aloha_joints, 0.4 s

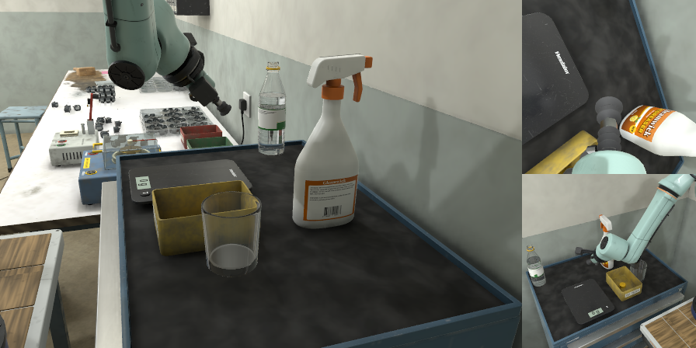R joints -7 26 50 136 -112 43 64, 647 314 160, 66 21 -72, 75 -16 64, 40. Camera 473 -430 347, 29 88 -37, 95 -30 1
[-0.120, 0.459, 0.874, 2.367, -1.957, 0.748, 1.110, 1.00]

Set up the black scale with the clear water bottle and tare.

[-0.177, 0.599, 0.821, 2.226, -2.305, 0.841, 1.098, 1.00]
